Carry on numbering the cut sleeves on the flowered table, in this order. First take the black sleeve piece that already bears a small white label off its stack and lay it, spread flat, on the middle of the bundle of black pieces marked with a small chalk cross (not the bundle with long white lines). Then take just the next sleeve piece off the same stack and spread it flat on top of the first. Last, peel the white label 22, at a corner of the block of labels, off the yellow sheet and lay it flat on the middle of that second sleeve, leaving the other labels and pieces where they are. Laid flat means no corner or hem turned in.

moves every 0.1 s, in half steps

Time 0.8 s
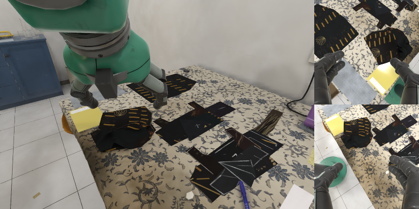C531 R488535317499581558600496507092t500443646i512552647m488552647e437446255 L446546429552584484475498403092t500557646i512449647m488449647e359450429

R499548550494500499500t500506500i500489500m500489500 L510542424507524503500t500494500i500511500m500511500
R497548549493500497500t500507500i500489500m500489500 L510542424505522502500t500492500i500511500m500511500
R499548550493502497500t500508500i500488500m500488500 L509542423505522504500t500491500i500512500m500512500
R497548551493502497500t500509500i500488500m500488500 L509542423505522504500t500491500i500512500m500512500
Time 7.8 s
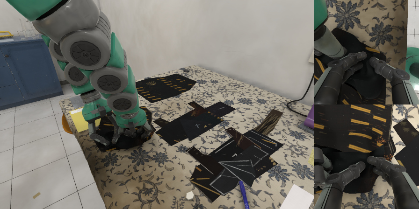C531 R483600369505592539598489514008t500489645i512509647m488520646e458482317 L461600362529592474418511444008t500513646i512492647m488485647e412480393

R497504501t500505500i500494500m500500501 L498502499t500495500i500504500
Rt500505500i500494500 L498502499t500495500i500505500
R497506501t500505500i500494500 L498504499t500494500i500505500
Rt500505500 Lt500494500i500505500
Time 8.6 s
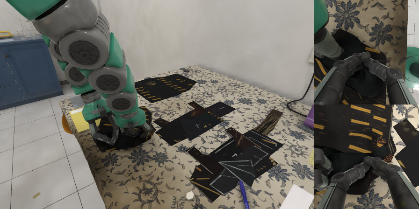C531 R482600369505592539598489514000t500498644i512502647m488517645e458482317 L460600362529592474417511445000t500502644i512499647m488486646e412480393

R500500500t500520487 L499500497t500479487i500519489m500518493
R502486496i500480489 L501486494
R504474491 L504474491
R507470484t500518488 L507468485
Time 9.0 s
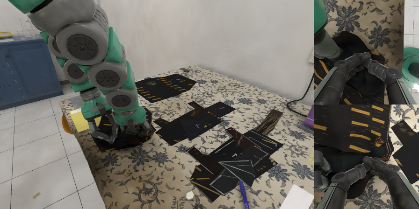C531 R482597369505592539599489513000t500501643i512500646m488513644e457479316 L461597360529592474417510445000t500500643i512501646m488490645e411478392

R512472479 L509470480
R512474479 L512474479
R511480481 L511482481
R508490488 L506490487
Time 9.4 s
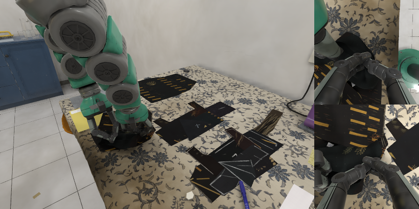C531 R485592364505592539599489513000t500501643i512500646m488513644e456475312 L463592356529592474417510445000t500500643i512501646m488490645e411474387

R503496497
hold
hold
hold
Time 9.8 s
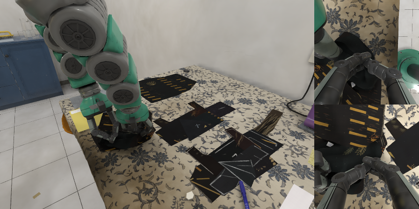C531 R485591364505592539599490514000t500501643i512500646m488513645e456475312 L463591356529592474417510445000t500500643i512501646m488490645e411474387

hold
hold
hold
hold
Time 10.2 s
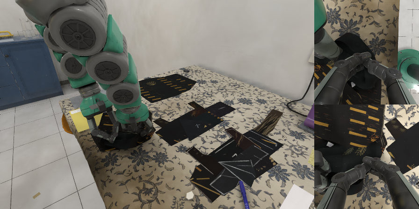C531 R485591364505592539599490514000t500501643i512500646m488513645e456475312 L463591356529592474417510445000t500500643i512501646m488490645e411474387

hold
hold
hold
hold
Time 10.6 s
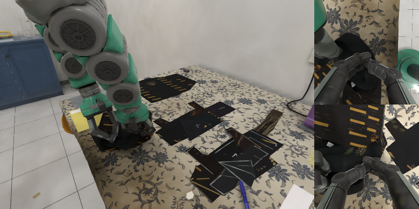C531 R485591364505592539599490514000t500501643i512500646m488513645e456475312 L463591356529592474417510445000t500500643i512501646m488490645e411474387

hold
hold
hold
hold
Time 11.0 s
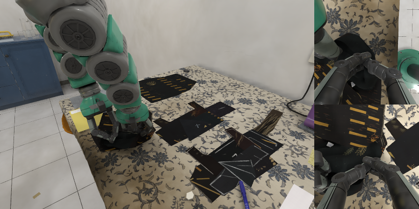C531 R485591364505592539599490514000t500501643i512500646m488513645e456475312 L463591356529592474417510445000t500500643i512501646m488490645e411474387

hold
hold
hold
hold
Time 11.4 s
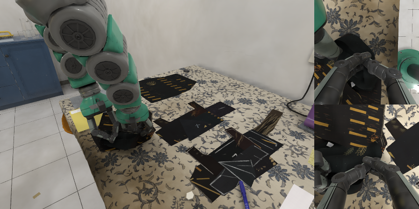C531 R485591364505592539599490514000t500501643i512500646m488513645e456475312 L463591356529592474417510445000t500500643i512501646m488490645e411474387

hold
hold
hold
hold
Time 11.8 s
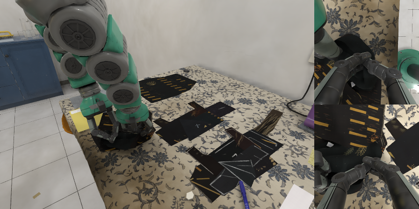C531 R485591364505592539599489514000t500501643i512500646m488513645e456475312 L463591356529592474417510445000t500500643i512501646m488490645e411474387

hold
hold
hold
hold
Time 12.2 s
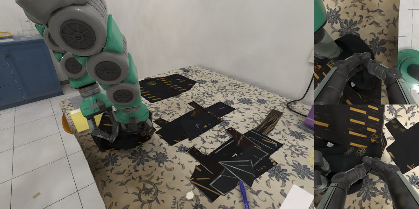C531 R485591364505592539599490514000t500501643i512500646m488513645e456475312 L463591356529592474417510445000t500500643i512501646m488490645e411474387

hold
hold
hold
hold
hold
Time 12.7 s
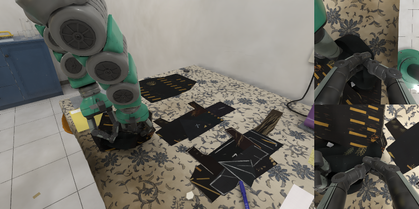C531 R485591364505592539599490514000t500501643i512500646m488513645e456475312 L463591356529592474417510445000t500499643i512501646m488490645e411474387

hold
hold
hold
hold
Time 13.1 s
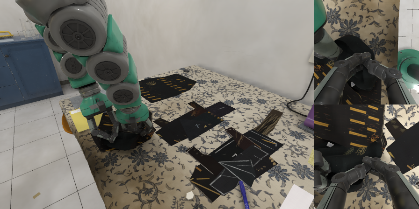C531 R485591364505592539599489514000t500501643i512500646m488513645e456475312 L463591356529592474417510445000t500499643i512501646m488490645e411474387

hold
hold
hold
hold
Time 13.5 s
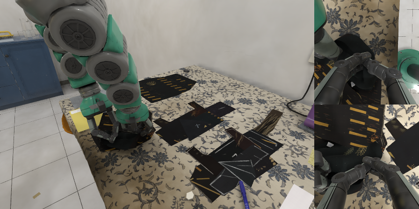C531 R485591364505592539599490514000t500501643i512500646m488513645e456475312 L463591356529592474417510445000t500499643i512501646m488490645e411474387

hold
hold
hold
hold
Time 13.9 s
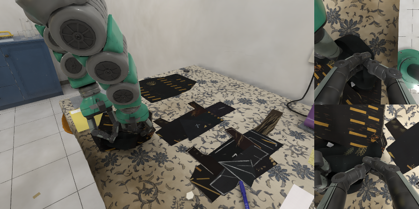C531 R485591364504592539599490514000t500501643i512500646m488513645e456475312 L463591356529592474417510445000t500499643i512501646m488490645e411474387

hold
hold
hold
hold
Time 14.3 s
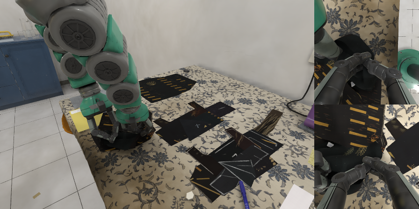C531 R485591364505592539599489514000t500501643i512500646m488513645e456475312 L463591356529592474417510445000t500499643i512501646m488490645e411474387

hold
hold
hold
hold
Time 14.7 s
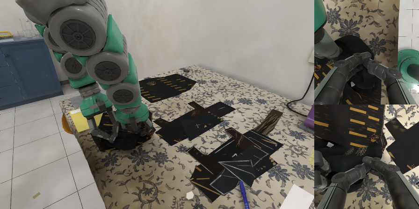C531 R485591364505592539599489514000t500501643i512500646m488513645e456475312 L463591356529592474417510445000t500499643i512501646m488490645e411474387

hold
hold
hold
hold
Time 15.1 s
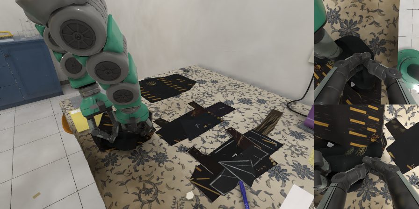C531 R485591364505592539599489514000t500501643i512500646m488513645e456475312 L463591356529592474417510445000t500499643i512501646m488490645e411474387

hold
hold
hold
hold
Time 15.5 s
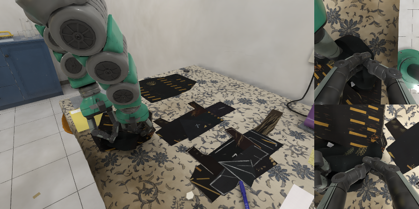C531 R485591364505592539599489514000t500501643i512500646m488513645e456475312 L463591356529592474417510445000t500499643i512501646m488490645e411474387

hold
hold
hold
hold
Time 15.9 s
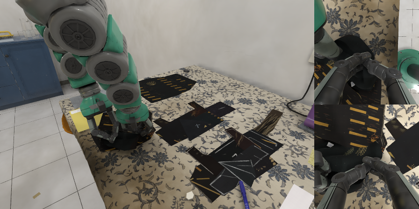C531 R485591364505592539599489514000t500501643i512500646m488513645e456475312 L463591356529592474417510445000t500499643i512501646m488490645e411474387

hold
hold
hold
hold
hold
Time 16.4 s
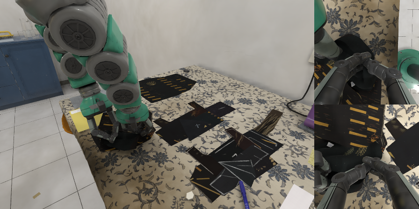C531 R485591364505592539599490514000t500501643i512500646m488513645e456475312 L463591356529592474417510445000t500499643i512501646m488490645e411474387

hold
hold
hold
hold
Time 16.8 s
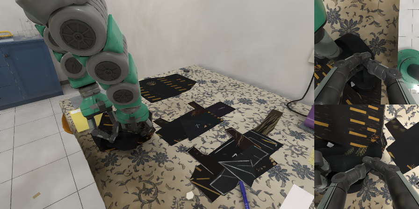C531 R485591364504592539599490514000t500501643i512500646m488513645e456475312 L463591356529592474417510445000t500499643i512501646m488490645e411474387

R509490489 L507490490
R520480480 L514480478
R524476476 L519474471
R524476476 L521474472
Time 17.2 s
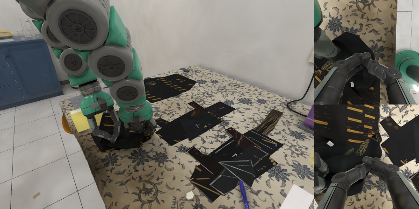C531 R489587360505592539599490514000t500501643i512500646m488513645e457473309 L466587351529592474417510445000t500499643i512501646m488490645e411472383

R524478476 L519476473
R521480479 L515480476
R513488486 L507490485
hold
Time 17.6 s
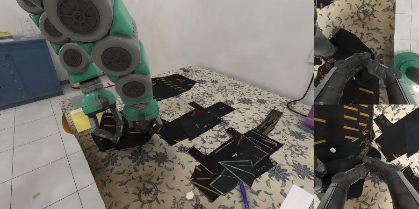C531 R492584356505592539598489514000t500501643i512500646m488513645e458471305 L469584347529592474417510445000t500499643i512501646m488490645e412470378

L500500500
hold
hold
hold
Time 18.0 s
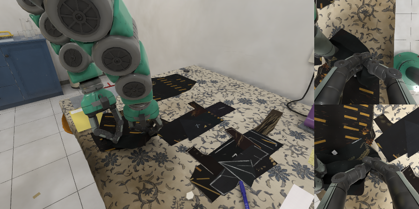C531 R492584356505592539599489514000t500501643i512500646m488513645e458471305 L469584347529592474417510445000t500499643i512501646m488490645e412470378

hold
hold
hold
hold
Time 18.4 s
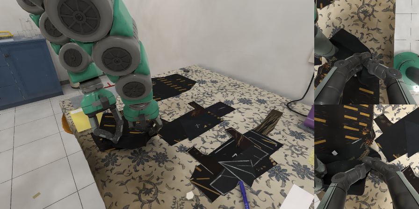C531 R492584356505592539599489514000t500501643i512500646m488513645e458471305 L469584347529592474417510445000t500499643i512501646m488490645e412470378

hold
hold
hold
hold
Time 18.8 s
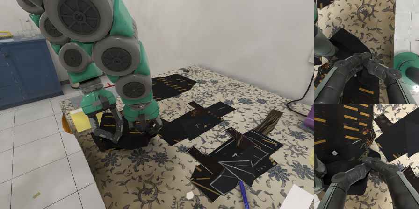C531 R492584356505592539599489514000t500501643i512500646m488513645e458471305 L469584347529592474417510445000t500499643i512501646m488490645e412470378

hold
hold
hold
hold
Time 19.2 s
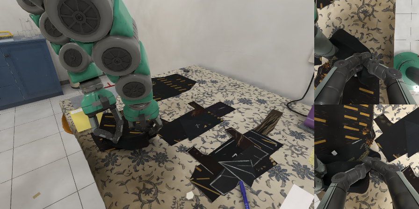C531 R492584356505592539599489514000t500501643i512500646m488512645e458471305 L469584347529592474417510445000t500500643i512501646m488491645e412470378

hold
hold
hold
hold
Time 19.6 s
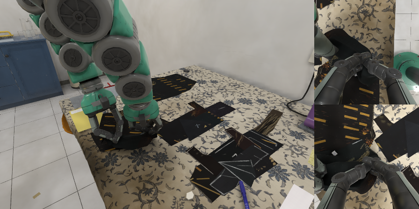C531 R492584356505592539599489514000t500501643i512500646m488512645e458471305 L469584347529592474417510445000t500500643i512501646m488491645e412470378

hold
hold
hold
hold
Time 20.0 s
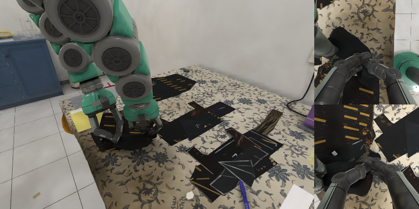C531 R492584356505592539599489514000t500501643i512500646m488512645e458471305 L469584347529592474417510445000t500500643i512501646m488491645e412470378

hold
hold
hold
hold
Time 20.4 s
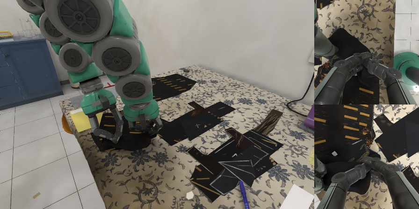C531 R492584356505592539599489514000t500501643i512500646m488512645e458471305 L469584347529592474417510445000t500500643i512501646m488491645e412470378

hold
hold
hold
hold
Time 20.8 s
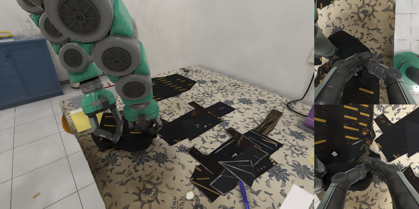C531 R492584356505592539599489514000t500501643i512500646m488512645e458471305 L469584347529592474417510445000t500500643i512501646m488491645e412470378

hold
hold
hold
hold
